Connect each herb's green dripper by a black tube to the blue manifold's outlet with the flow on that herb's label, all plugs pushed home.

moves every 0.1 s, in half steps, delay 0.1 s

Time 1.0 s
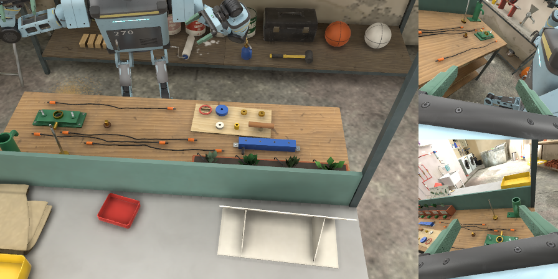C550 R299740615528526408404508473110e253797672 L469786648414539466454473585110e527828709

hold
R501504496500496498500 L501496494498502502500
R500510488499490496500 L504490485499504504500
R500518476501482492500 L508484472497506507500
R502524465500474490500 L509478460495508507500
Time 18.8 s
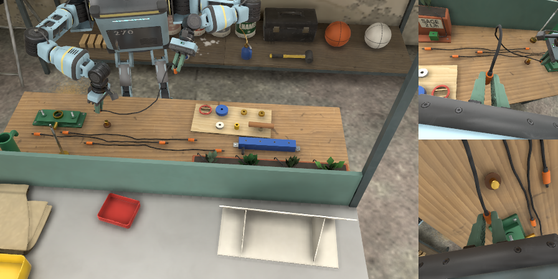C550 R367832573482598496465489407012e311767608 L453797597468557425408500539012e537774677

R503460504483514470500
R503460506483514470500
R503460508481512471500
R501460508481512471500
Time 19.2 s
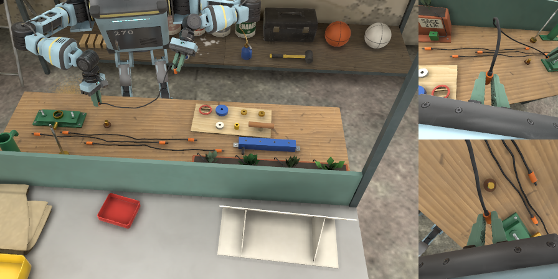C550 R368823574503598483453486413012e298763614 L453797597468557425408500539012e537774677

R500462510483514472500
R500464510483514472500
R500464512483512470500
R498464512483512470500
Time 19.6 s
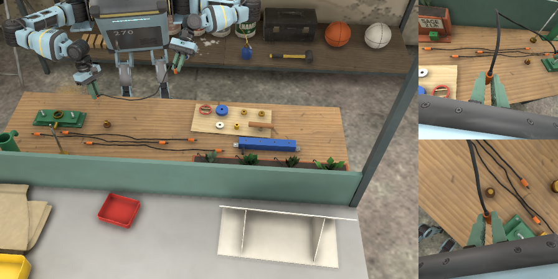C550 R368814576521592468441486420012e286764621 L453797597468557425408500539012e537774677

R496464515483514470500
R496466515483514470500
R497466517481512473500
R495468517481512473500
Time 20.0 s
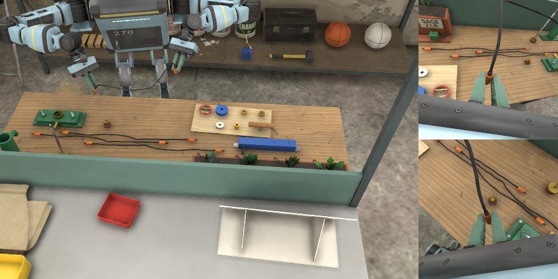C550 R367806579537581454431490428012e276766629 L453797597468557425408500539012e537774677

R493468519483514470500
R493472521485512472500
R493474519486510474500
R494478515486508480500e477506532
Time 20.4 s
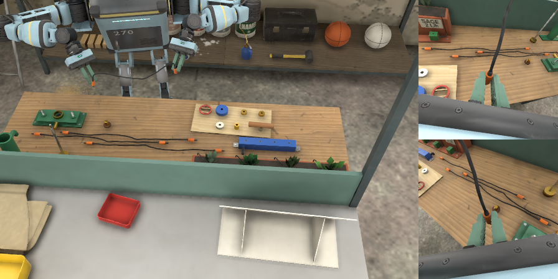C550 R366800584547565440423497436012e267770638 L453797597468557425408500539012e537774677

R496486511492506487500
R499492504495504495500
hold
R502502500500500500500
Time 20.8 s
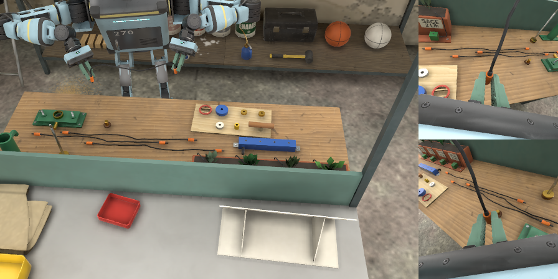C550 R365797586550557435421500439012e264771642 L453797597468557425408500539012e537775677

hold
R500500500
hold
hold
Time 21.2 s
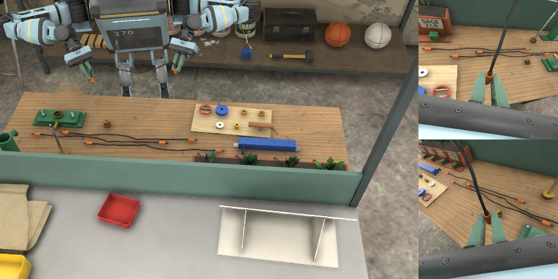C550 R365797586550557435421500439012e264771642 L453797597468557425408500539012e537775677

hold
hold
B500501500
B501503500
B501505499
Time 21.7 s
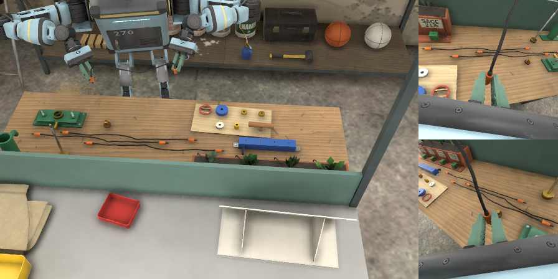C550 R365797586550557435421500439012e264771642 L453797597468557425408500539012e537775677

B502507499
B502509498
B503511498
B503513498
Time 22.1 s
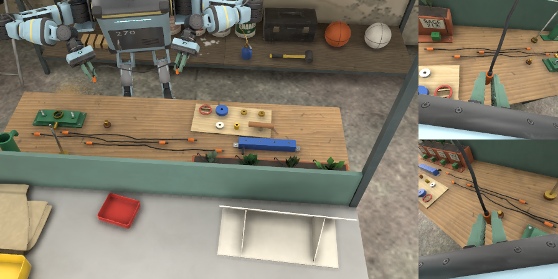C550 R368797585550557435420500439012e267771642 L455797596468557425408500539012e540775676

B503516498
B504518497
B504519497
R500500500 B505520497
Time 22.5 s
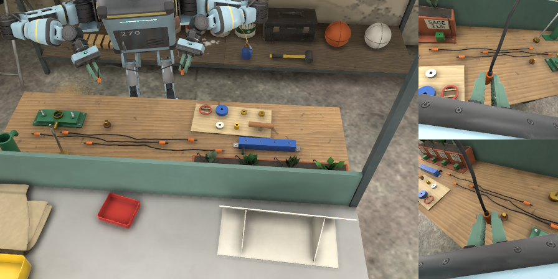C550 R373797585549557434420500440012e273771643 L461797595467557425408500540012e546775674

B505522497
B506524496
B506526496
B506528496
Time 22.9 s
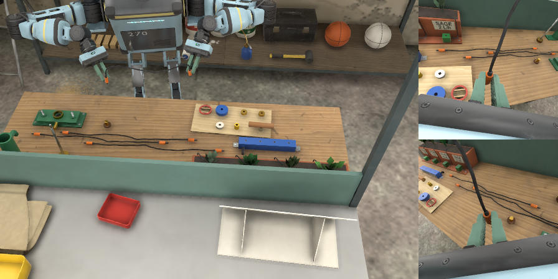C550 R382797584548557434419500441012e282771643 L470797594467557425409500541012e556775672

B507529496
B507530495
B507531495
B508533495
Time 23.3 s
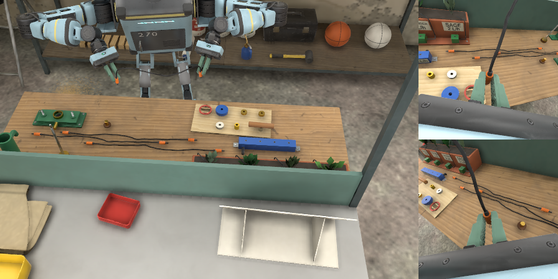C550 R393797583547557433419500442012e294771643 L481797591466557426409500542012e568775668

B508535495
B508535494
B508536494
B509537494
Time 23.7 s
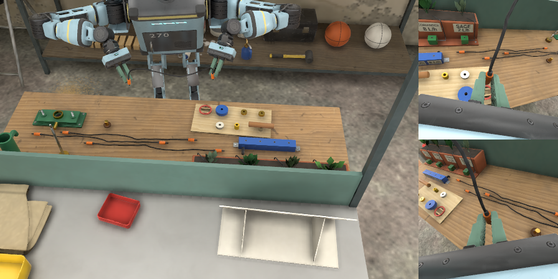C550 R406797581546557432418500443012e308771643 L495797588464557426410500544012e583775664

B509538494
B509539494
B509539494
B509539494
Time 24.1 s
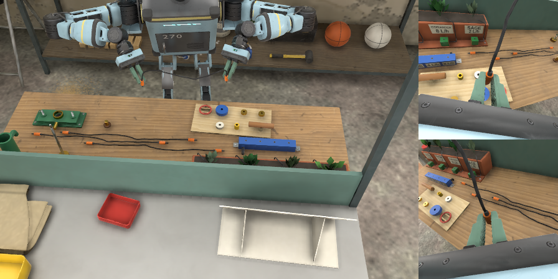C550 R421797579545557432417500445012e324771643 L509797585463557427411500545012e599775659

B509540494
B510541494
B510541494
B509540494
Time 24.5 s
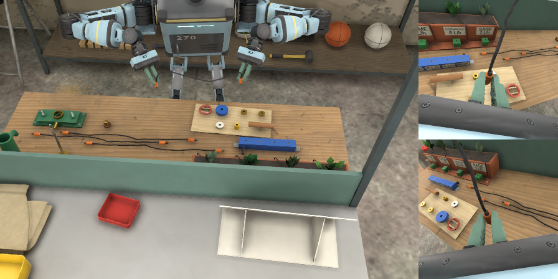C550 R436797577544557431416500446012e340771642 L525797581462557428412500547012e615775653

B509540494
B509540494
B509540494
B509540494
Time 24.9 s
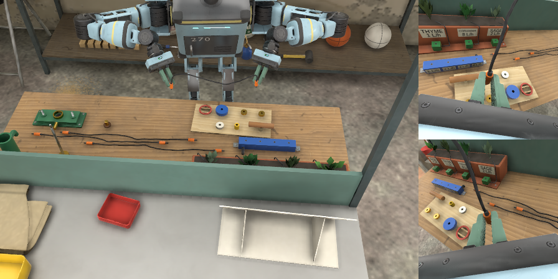C550 R452797575543557430415500448012e357771641 L540797577460557428413500549012e632775647

B510539494
B509538494
B509538494
B509537494
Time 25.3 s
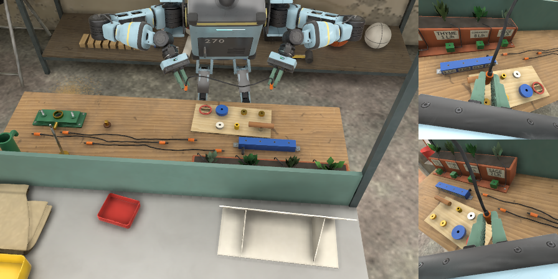C550 R467797571541557429414500449012e373771640 L555797572459557429413500550012e649775641

B509536494
B508535495
B508534495
B507533495
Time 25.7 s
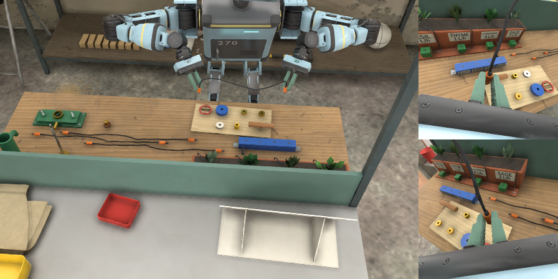C550 R480797568540557429413500451012e388771639 L569797567458557430414500552012e664775635

B507532495
B507530495
B507528495
B506527496
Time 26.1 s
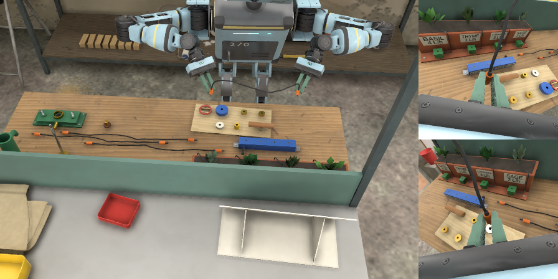C550 R493797566539557428412500452012e401771637 L581797563457557430415500553012e677775629

B506526496
B506524496
B505522497
B504521497
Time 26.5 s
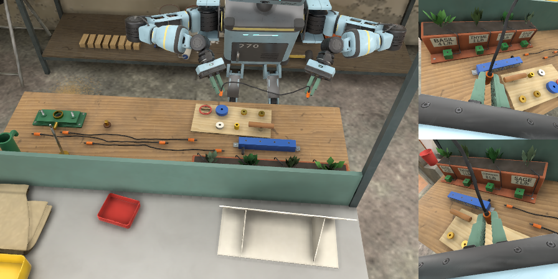C550 R502797563538557427412500453012e412771636 L591797560456557431416500554012e687775624

B504519497
B504517497
B504515498
B503513498
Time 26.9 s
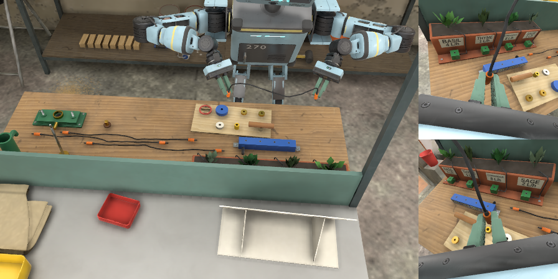C550 R510797562537557427411500454012e420771635 L598797557455557431416500555012e695775621

B502511499
B502509499
B502507499
B501504499
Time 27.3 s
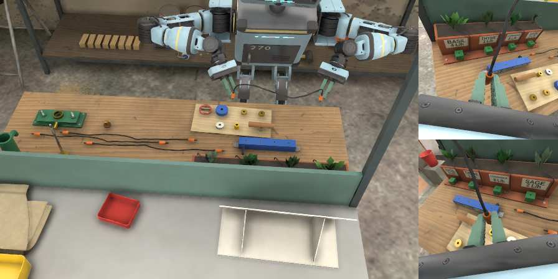C550 R514797561537557427411500455012e425771634 L602797556455557432417500555012e700775619

B501502499
hold
hold
hold
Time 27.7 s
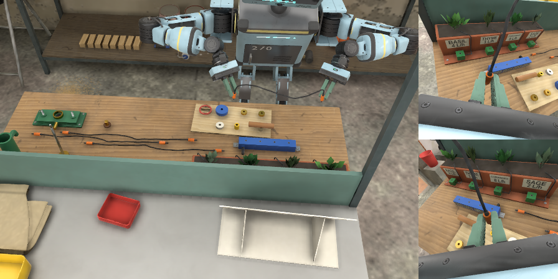C550 R515797560537557427411500455012e426771634 L603797555455557432417500555012e701775618

R500500498500498500500 L488500490
R497498496500494498500 L474500476498502500500
R495500493498492498500 L458500456
R494500489498488498500 L446502444498502502500
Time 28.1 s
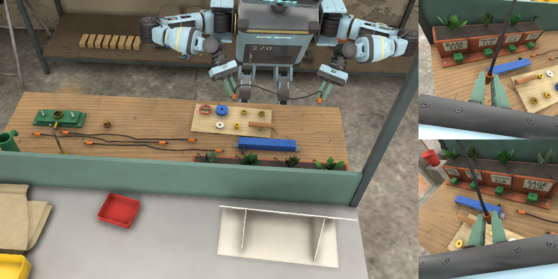C550 R515797560539557428412500452012e425771635 L599797552454557432417500556012e699774615

R496502487498486498500 L437506438496504503500
R500502486498484498500 L434510434496504503500e443500437
R502502488497482496500 L434514434496504503500
R504504487495480497500 L434520434496504503500
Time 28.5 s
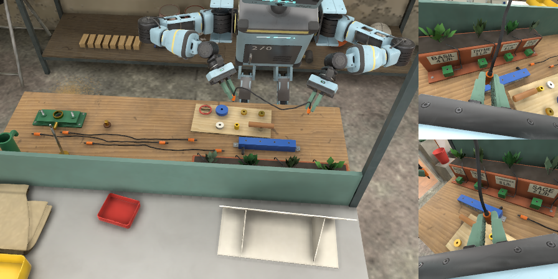C550 R514797557548555432418500443012e424773637 L586799538451555432419500558012e688775601

R506508487495480497500 L436532436496504503500
R508508487497480496500 L439538437496504503500
R510508488498482498500 L443548441496504503500e445526463
R512510490498484498500 L448556446496504503500e450530470
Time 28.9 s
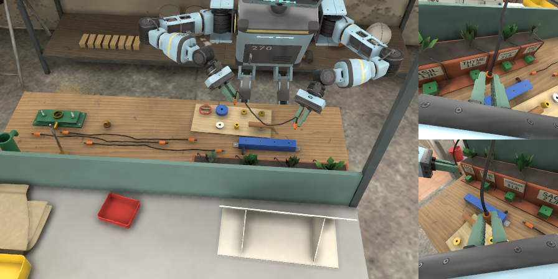C550 R516799554559553438427501431012e424774637 L572806524448553433421500561012e674779589

R511508492498486498500 L458562456496504503500e456538477
R509506492498488498500 L468564465496504503500e465540484
R508506497498490498500 L480554475
R506504499498494498500 L487538486498502500500
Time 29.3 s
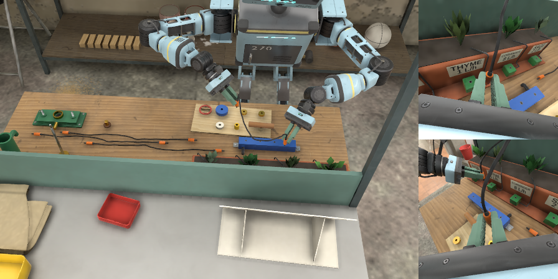C550 R518801552565551444435500424012e425775635 L563819515445551433422500563012e664786584

R504500499 L495516493
hold
R500500500 L500500500
hold
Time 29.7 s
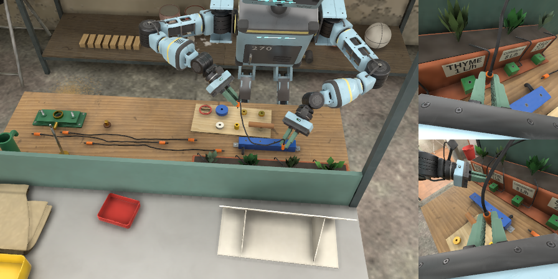C550 R519801552566550445436500423012e425776634 L562823513445550433423500564012e662790583

hold
hold
L502500498
L508508487
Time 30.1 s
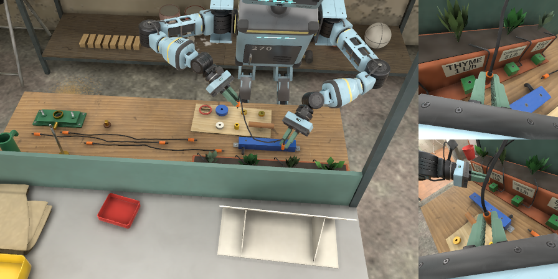C550 R518801552566550445436500423012e425776634 L562823513445550433423500564012e662790583

L513518471
L520528460
L519532458
R500500500500498500500 L513534471
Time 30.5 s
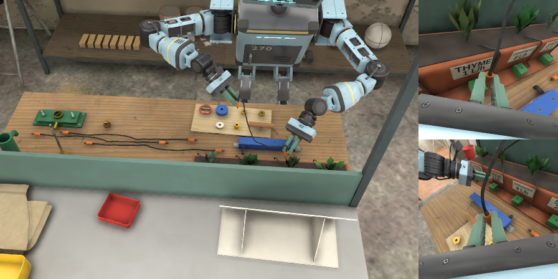C550 R518801552566550445436500423012e425776634 L565827507445550433423500564012e662791583

L506532489e496512501
L502526498e496510501
L500522500e496512501
L500520502502500500500
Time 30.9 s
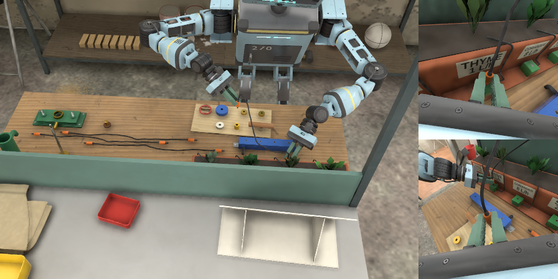C550 R518801552567550445437500423012e425776634 L566834504445550433423500564012e661794583

L502522502
L502522502
hold
hold
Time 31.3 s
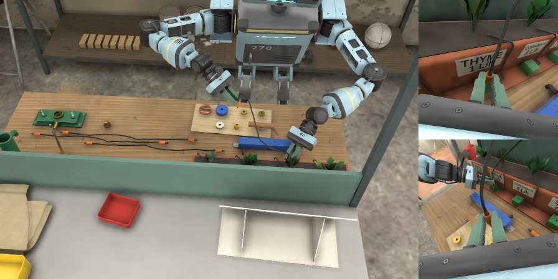C550 R518801552567550445437500423012e425776634 L566834504444549433423500564012e661795583

hold
L502522500505498495500
L502530500507498493500
L502538500509500492500
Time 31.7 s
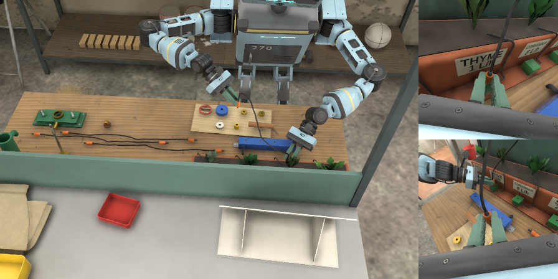C550 R518801552567550445437500423012e425776634 L566835504445549433423500564012e660795583

L502546502
L502550502509498494500
L502552502511498492500
L502552502
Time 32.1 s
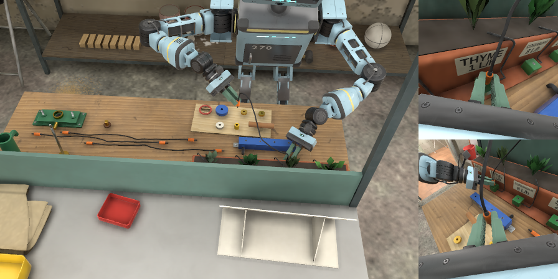C550 R519801553567550445437499423012e425776634 L566835504445550433423500564012e660796583

hold
hold
hold
hold
L502554502
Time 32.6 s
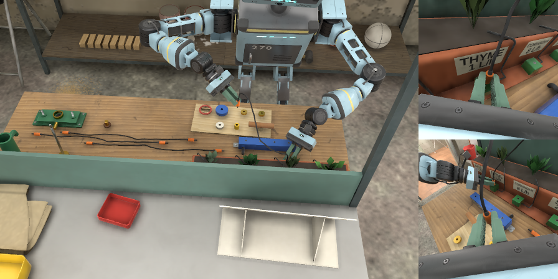C550 R518801553567550445437500423012e425776634 L566836504445550433423501564012e660796583

L504560501511500492500
hold
L502556502513498492500
L502552500
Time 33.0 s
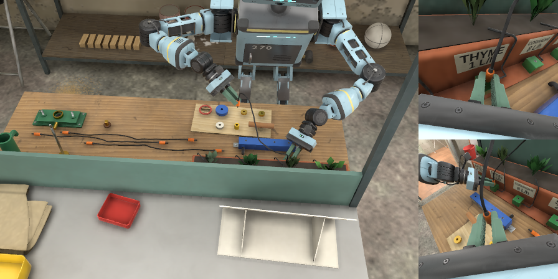C550 R519801553567550445437499423012e425776634 L566837504445550433423501564012e660796583

hold
L502546500
L502532500505500495500
L500516498502500500514e500500500
L500506498502500500500e500496500
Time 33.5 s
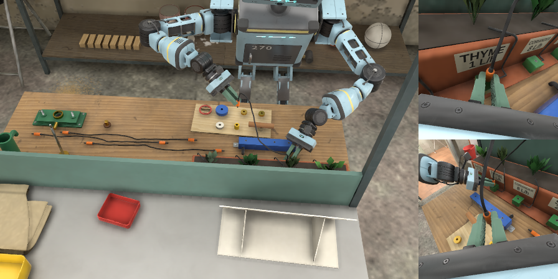C550 R518801553567550445437500423012e425776634 L566837504445551433423500564012e660797583

L500498498500500500500e500494498
hold
L500494500
L498482500
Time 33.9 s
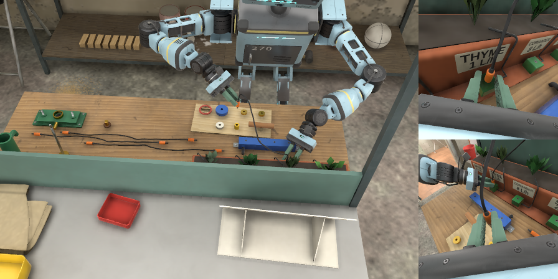C550 R518801552567550445437500423012e425776634 L566837504445550433423500564026e660796583

L497472496
L495466497
L495468497
L498480498
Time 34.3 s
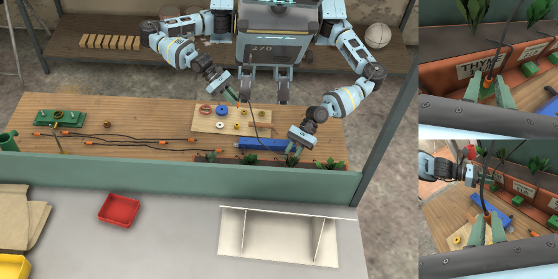C550 R518801552567550445437500423012e425776634 L566832503445550433423500564026e660793583

hold
hold
hold
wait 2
L500502498500498500474
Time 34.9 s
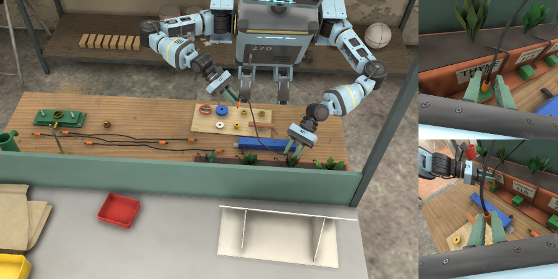C550 R518801552567550445437500423012e425776634 L566829503445550433423500564026e660791582

hold
hold
hold
hold
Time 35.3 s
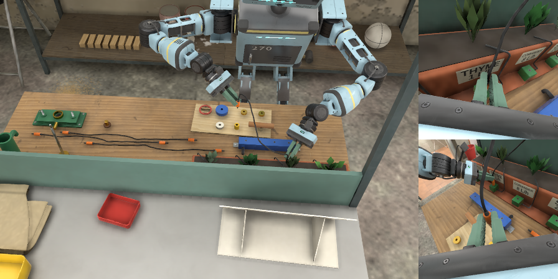C550 R518801552567550445437500423012e425776634 L566829503445550433422500563006e660792582

L500500502
hold
L500508502502502500500
L500516502504502497500
L503528504506500497500
L503538504507500495500
L503548504509500494500
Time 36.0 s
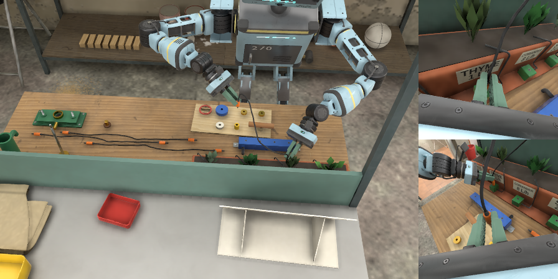C550 R518801552567550445437500423012e425776634 L566829503445550433423500564006e660792582

L502558502511498492500e487502496
L502562502513498492500
L502560502
L502562502
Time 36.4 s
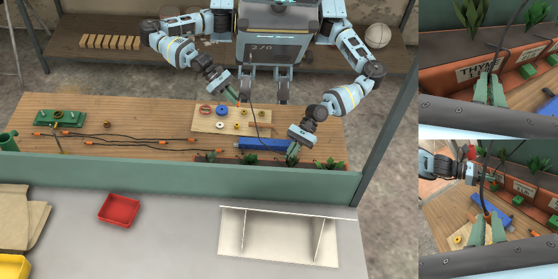C550 R519801553567550445437499423012e425776634 L566830503445550433423500564006e659791582

hold
L502562502512500490500
hold
hold
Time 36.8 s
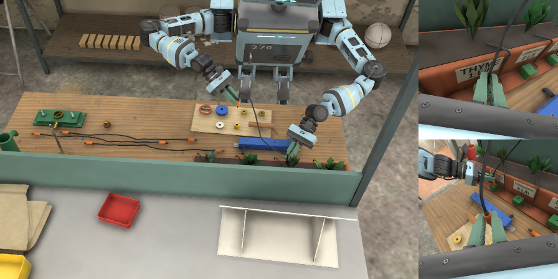C550 R519801553567550445437499423012e425776634 L566830503445550433423501564006e659792582

L502544502509498494500
L502526500506498497500
L502510500504500499500
L502496500500500502500
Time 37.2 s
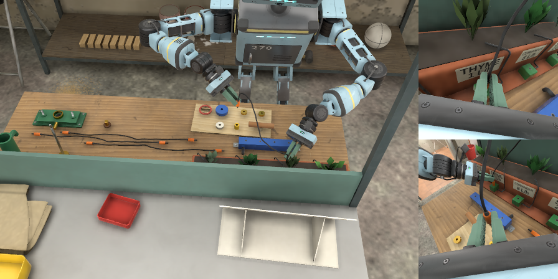C550 R518801552567550445437500423012e425776634 L566830503445550433423501564006e660792582

L500492500
hold
hold
hold
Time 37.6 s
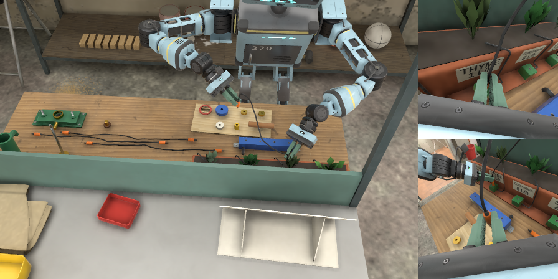C550 R518801552567550445437500423012e425776634 L566830503445550433423500564006e660792583

L500494500498500500515
L500498500
hold
L503508504
